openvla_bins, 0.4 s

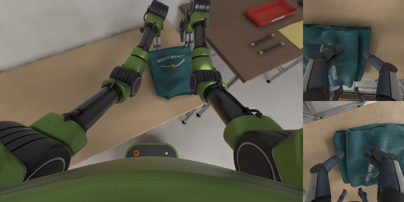R 201 -355 824, 4 52 85, 26 82 -51, 45, tips 0 -32 145, 12 31 146, -12 31 147. L 23 -331 813, 2 52 85, -16 -84 52, 45, tips 0 32 145, 12 -30 146, -12 -31 147. Base. Head 0 66. Camera 739, 0 -40 -92

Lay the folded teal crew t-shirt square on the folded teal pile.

128 128 132 128 128 128 92 128 128 128 128 128 128 128 128 128 128 129 132 127 128 128 92 128 128 128 128 128 128 128 128 128 128 128 128 128 128
